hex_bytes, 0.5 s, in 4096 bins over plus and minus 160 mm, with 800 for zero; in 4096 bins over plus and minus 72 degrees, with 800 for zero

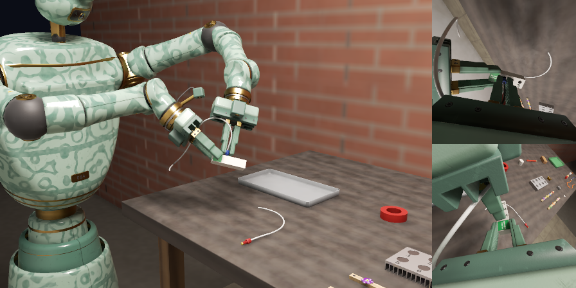R -5 288 1043, 72 65 -23, 18 -50 -85, 24. L 24 279 1059, -19 80 -57, 95 29 9, 9. Camera 436, 0 24 97, 100 1 0

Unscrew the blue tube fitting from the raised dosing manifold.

800800800800800800FFF81180B7E6805808A9DC90
